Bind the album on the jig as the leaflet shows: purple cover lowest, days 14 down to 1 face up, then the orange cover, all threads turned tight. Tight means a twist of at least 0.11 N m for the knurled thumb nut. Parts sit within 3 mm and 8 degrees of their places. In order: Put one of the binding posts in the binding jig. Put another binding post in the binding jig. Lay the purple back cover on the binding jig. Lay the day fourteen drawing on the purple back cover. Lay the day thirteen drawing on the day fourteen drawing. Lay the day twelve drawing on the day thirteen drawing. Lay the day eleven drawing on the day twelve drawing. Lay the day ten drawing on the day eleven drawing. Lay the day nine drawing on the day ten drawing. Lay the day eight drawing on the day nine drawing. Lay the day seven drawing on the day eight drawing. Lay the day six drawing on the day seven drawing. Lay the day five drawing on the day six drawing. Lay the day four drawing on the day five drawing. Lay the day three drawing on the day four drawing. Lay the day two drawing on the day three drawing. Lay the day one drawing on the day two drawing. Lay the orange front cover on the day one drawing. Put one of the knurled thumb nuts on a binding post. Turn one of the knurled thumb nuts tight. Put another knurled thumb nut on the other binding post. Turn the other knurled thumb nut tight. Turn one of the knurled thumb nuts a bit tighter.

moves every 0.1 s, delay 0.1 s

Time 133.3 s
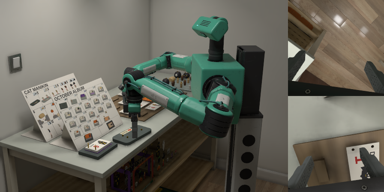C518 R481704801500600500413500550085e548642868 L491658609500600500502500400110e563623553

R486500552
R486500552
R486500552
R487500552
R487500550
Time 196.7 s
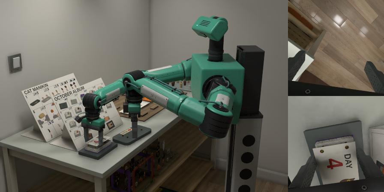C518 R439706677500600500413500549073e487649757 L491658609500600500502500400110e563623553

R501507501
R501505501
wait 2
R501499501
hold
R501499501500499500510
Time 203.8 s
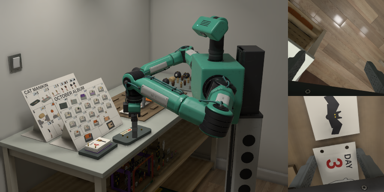C518 R492714836501600500413500550073e573635874 L491657609500600500502500400110e563623553

R501479498
R501471491
R500469481
R498480466
R497493453500500499500e470509497
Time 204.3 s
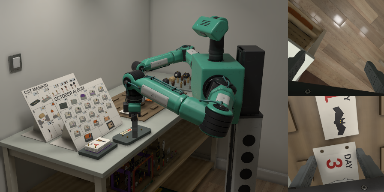C518 R491702827499600500413499550073e571635874 L491657609500600500502500400110e563623553

R497498448e463510493
R497498446e459511490
R498500445
R497499446
R496499447
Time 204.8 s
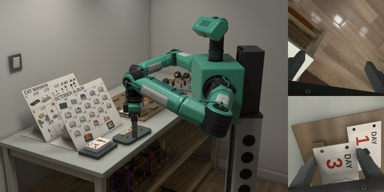C518 R489701800500600501413500550073e554640870 L491658609500600500502500400110e563623553

R495500447
R493500447
R491499447
R489499447e452509465
R487499448
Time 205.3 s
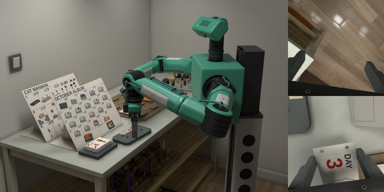C518 R485701771500600500413500550073e528648856 L491658609500600500502500400110e563623553

R484499450
R483499451
R481499451
R479499451
R477499453
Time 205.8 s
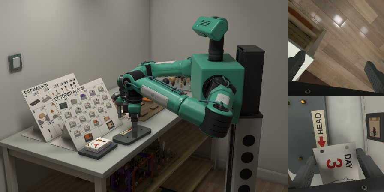C518 R474702740500600501413500550073e501653828 L491658609500600500502500400110e563623553

R475498454499499500500
R475498454
R475499454
R475499454
R474498454
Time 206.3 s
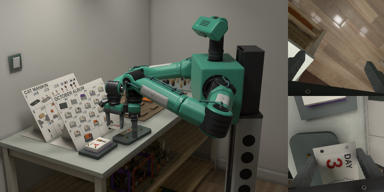C518 R460701713501600500413501549073e489653801 L491658609500600500502500400110e563623553

R474499455
R475499455
R475499455
R475498457
R480499465
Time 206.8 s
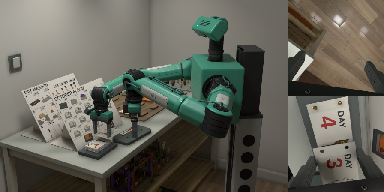C518 R446701687501600500413501549073e485649771 L491658609500600500502500400110e563623553

R485499474
R490499485
R495498493
R498499498
hold
